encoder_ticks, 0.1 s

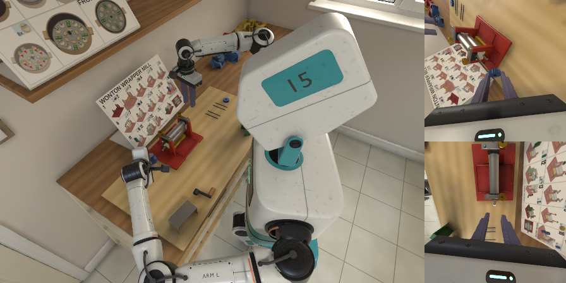R joints -26 117 31 98 -66 88 145, 419 -423 1048, 0 0 -100, 83 -56 0, 34. L joints 79 16 -77 83 -91 56 80, 530 -129 978, 15 -68 -72, -24 68 -69, 31. Torso joints 353. Base. Camera 214 401 1773, 8 -64 -77, -99 -12 0
1754,3384,2395,3162,1302,3053,3695,34,2946,2229,1173,2994,1007,2680,2959,31,353,0,0,2048

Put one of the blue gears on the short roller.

1754,3384,2395,3162,1302,3053,3695,34,2943,2179,1199,2910,1076,2712,3070,21,353,0,0,2048
